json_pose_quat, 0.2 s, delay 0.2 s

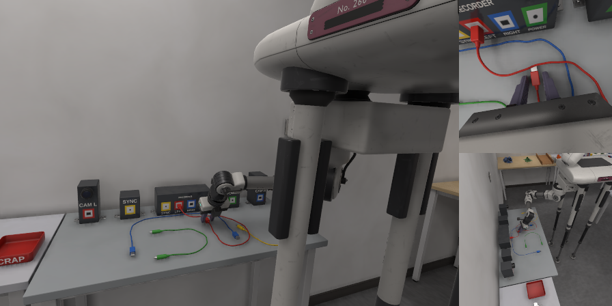R 676 131 18, 54 6 -84, 9 -100 0, 29. Base. Camera -228 430 468, 91 -38 -18, -38 -92 6
{"arm": {"position": [0.676, 0.131, 0.018], "rotation": [0.016, -0.958, -0.044, -0.284], "gripper": 0.029}, "base": [0.000, 0.000, 0.000]}

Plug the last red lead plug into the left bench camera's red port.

{"arm": {"position": [0.676, 0.131, 0.017], "rotation": [0.016, -0.946, -0.044, -0.321]}}
